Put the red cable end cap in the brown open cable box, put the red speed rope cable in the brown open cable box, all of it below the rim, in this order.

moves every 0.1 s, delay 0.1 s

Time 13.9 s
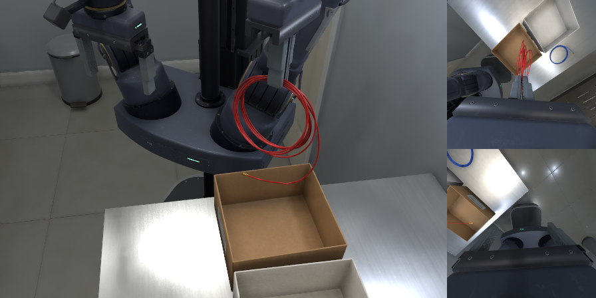C543 R452597400500600500411500546110e430554473 L515578371499600495442495419003e547555436

hold
hold
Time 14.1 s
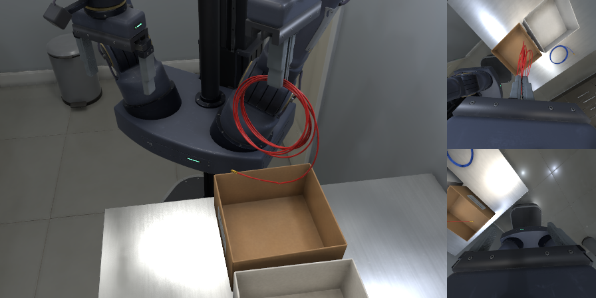C543 R452597400500600500411500546110e430554473 L515578371499600495442495419003e547555436

hold
hold
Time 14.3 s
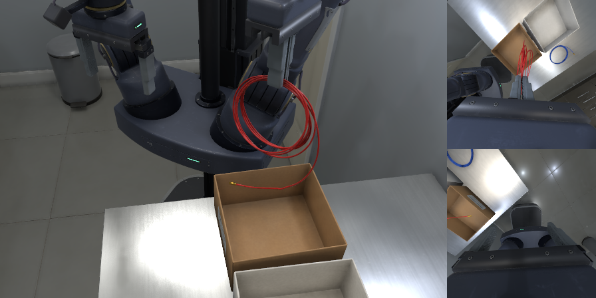C543 R452597400500600500411500546110e430554473 L515578371499600495442495419003e547555436

hold
hold
